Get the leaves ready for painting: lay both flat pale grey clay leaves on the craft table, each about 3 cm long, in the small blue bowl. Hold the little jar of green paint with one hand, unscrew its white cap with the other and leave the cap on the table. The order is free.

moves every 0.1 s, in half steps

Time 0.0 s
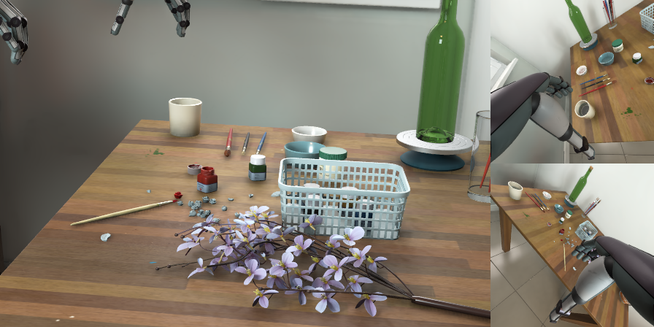C517 R399554551500600500598500522114t515476637i521609641m504609641r487610636l472611618e298459573 L453560666500600500402500478114t515524637i521391641m504391641r487390636l472389618e343478639

R496498502 L498498501
Lm500502500
Li498500500m500520499r500512501l500503502
Li496500500m500553482r501549491l498528508
Li495500500m502566459r502571464l501567494
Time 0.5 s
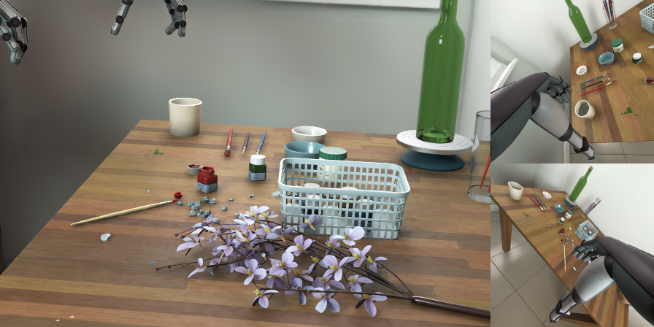C517 R399554551500600500598500522114t515476637i521609641m504609641r487610636l472611618e298459573 L453560666500600500402500478099t515524637i518391641m504430632r488423633l471407625e343478639

R499498503 Li496500500m503550444r504560438l505576460
Lr503530450l507547439
Lr501506471l504513453
L497498504m500501494r500500490l502498483
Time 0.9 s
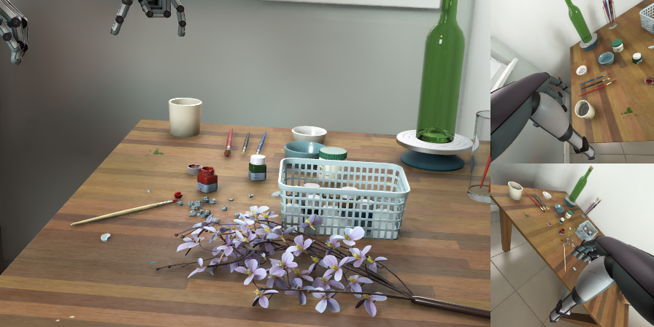C517 R399554551500600500598500522114t515476637i521609641m504609641r487610636l472611618e298459573 L453560666500600500402500478082t515525637i515391641m507465582r491468574l477470566e343478639

Ll501499495
Rm500498500 Ll501499497
Ri498500500m500476498r500488501l500497502
Ri496500500m501443479r501451491l498472508
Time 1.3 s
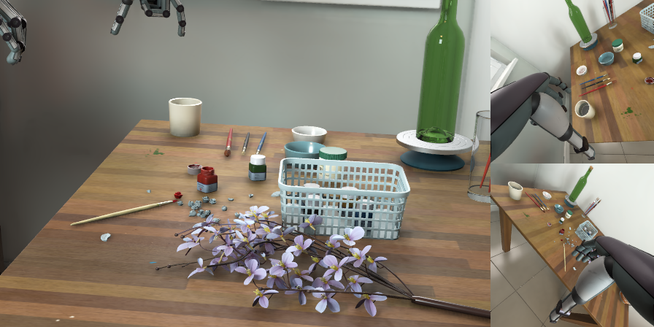C517 R399554551500600500598500522111t515476637i520609641m504595640r487603637l472609619e298459573 L453560666500600500402500478082t515525637i515391641m507465580r491468570l478468563e343478639

Ri495500500m502433452r502429464l501433494
Ri496500500m502454446r504440438l505424460
Rm502482462r503470450l507453439
Rr502493476l504487453
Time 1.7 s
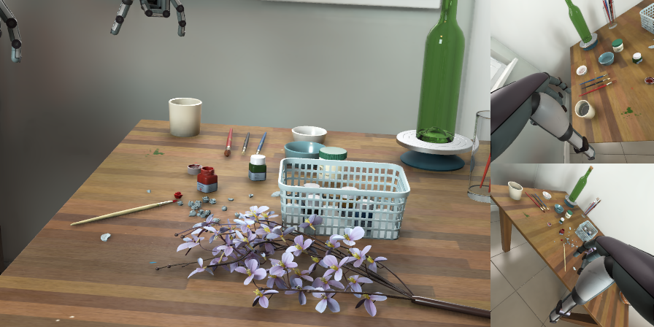C517 R399554551500600500598500522082t515475637i515609641m506536583r491532577l477529574e298459573 L453560666500600500402500478082t515525637i515391641m507465580r491468570l478468563e343478639

Rm500499495r500499492l502502482
Rt500501500i500499500r500501494l501502494 Lt500499500i500501500
R505504497t500511502i500488500m500500499 L504504495497500499500t500489502i500512500
R517514494500502500500t500513502 L515512485492498497500t500487502i500512500
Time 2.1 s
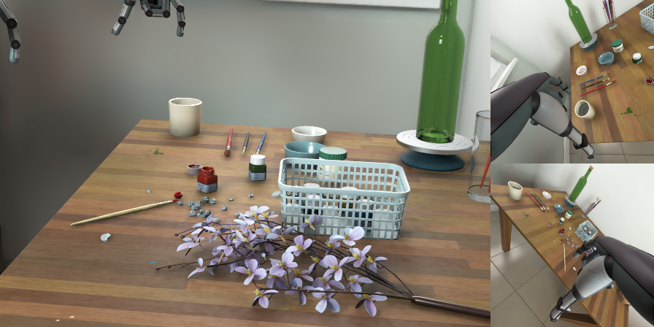C517 R399554551500600500598500522074t515480638i515602641m506535580r491532571l478532563e299459573 L453560665500600500402500479074t515520638i515398641m507465580r491468570l478468563e343478639

R534526487500506500500t500515502i500488500r500500499 L533526472484498495500t500485502i500512500
R547538482500508500500i500488500 L549540459477496494500i500512500
R557544480499508498500i500488500 L559548449471496492500i500512500
R561548478499508498500i500488494 L563552443469494491500i500512500
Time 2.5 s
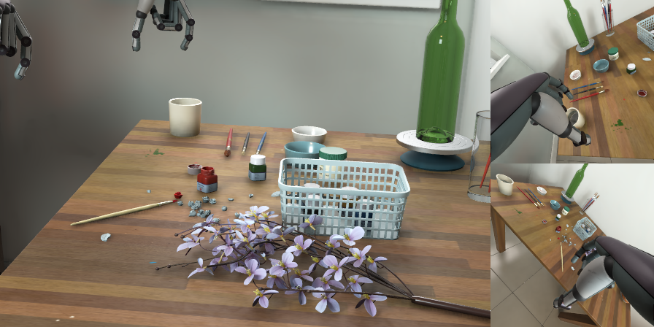C517 R407561548500600500598500518053t515493641i515587640m507535580r491532570l478532563e308457569 L461566658503599487403500477053t515507641i515413641m507465580r491468570l478468563e349480641

R561548478499510498500t500504498i500488487 L566552441467494492500t500496498i500512500
R561548478499510498500t500508496i500488483 L566554441466494491500t500490499i500512500
R561548478500510500500t500511491i500489488 L566554441466494491500t500489500i500512500
R561548475499510498500t500511486i500489495 L566556441468494490500t500489500i500505500
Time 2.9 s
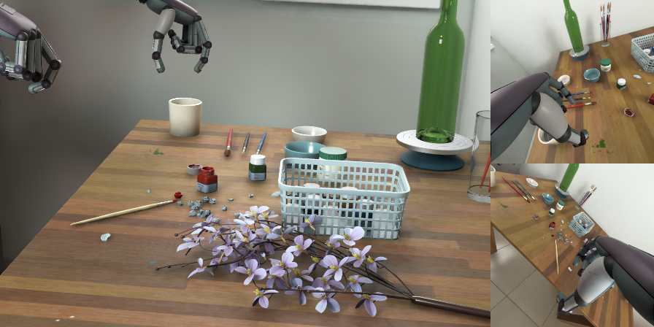C517 R417569544500600500599500513035t516503634i515571623m507535580r491532570l478532563e322458563 L472575647508595470404500473036t515497640i515428641m507465580r491468570l478468563e359486646

R560548476499510498500t499510485i500490499 L565554439468494490500t500491500i500505500
R560548476499510498500t499513490i500495500 L565556439468494490500t500492500i500503500
R561548478499508498500t500510495i501497500 L566554441467494488500t500493500
R562548477499508498500t500504499i500497499 L568556440467494488500t500502500i500504499
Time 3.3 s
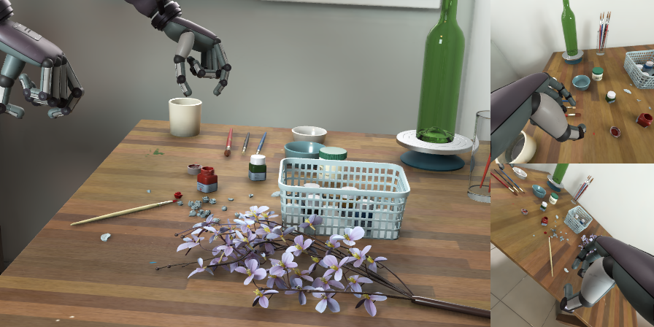C517 R427577540500600500600500507017t515517622i516563623m507535580r491532570l478532563e335460557 L484584636514588454404500470024t515487640i515431641m507465580r491468570l478468563e369494650

R562548477499508498500t501504499i502491497m500500497r500501497l500500498 L568556440467494488500t501491499i501514496m500500497r500500497l500499498
R561548478498510501500t500502500i499500500m500500499r499500500l500499500 L567556438467496488500t500499500i500499500m500499500r501500500l499500500
R561548478500510500500t500503500i499502501m500500501r500500501l500500501 L565558439467496488500t500497500i500496501m500500501
R561548478499510498500t500501500i499503501m500500502l500500501 L564562440467494488500t499501500i499492502r500500502
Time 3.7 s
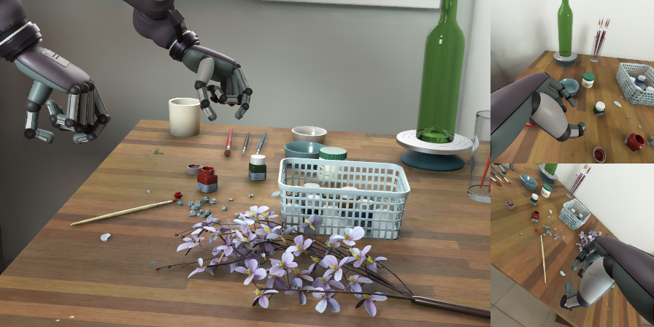C517 R438585536499600501600501502014t515520621i516562623m507535580r491532570l478532563e348465553 L495593625520577440405500468021t515485640i515433640m507465580r492468570l477468563e378506656

R560550476499508498500t501501500i500502500 L561568444467494488500
R560552476499508498500i500501500 L555576449469494487500
R556554478499510498500t500501500 L542574463474494489500
R553556480499510498500 L526568480483496493500
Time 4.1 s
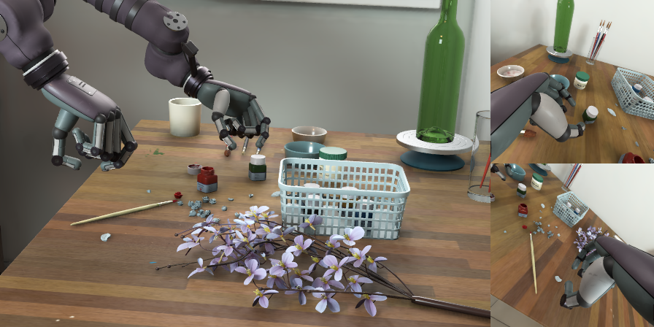C517 R448594532500600500600500497013t516521621i516563622m507535580r491532570l478532563e360471551 L504605617526565429406500465021t515485639i515432640m507465580r491468571l477468563e386524662

R541556483 L512548492
R528554488497506499500 L502528499
R512542494
R504524500
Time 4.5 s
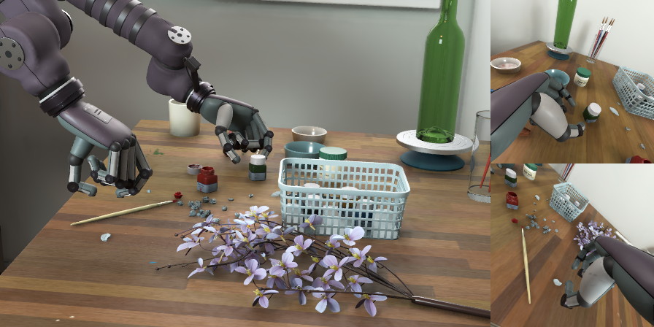C517 R452602530500600500600500494013t516521621i516563623m507535580r491532570l478532563e370477551 L505609616527563428406500465021t515485639i515432640m507465580r491468571l477468563e388532664

hold
hold
R498498501
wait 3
R496496502 L495496503
